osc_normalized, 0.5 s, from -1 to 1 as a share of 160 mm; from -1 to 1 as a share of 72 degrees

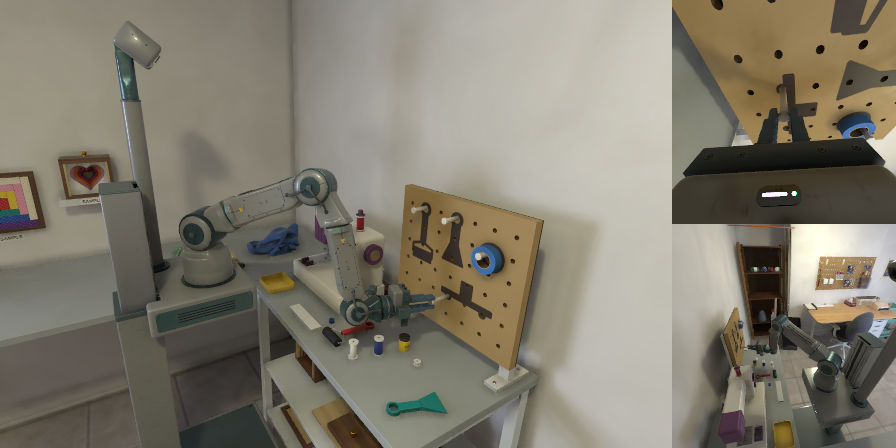R 565 -452 180, 95 -31 1, -1 -1 100, 17. Base. Camera -166 -1123 722, 50 81 -31, 85 -52 1

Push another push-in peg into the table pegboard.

[0.123, -0.002, -0.002, 0.000, 0.000, 0.000, 0.99, 0.000, 0.000, 0.000]
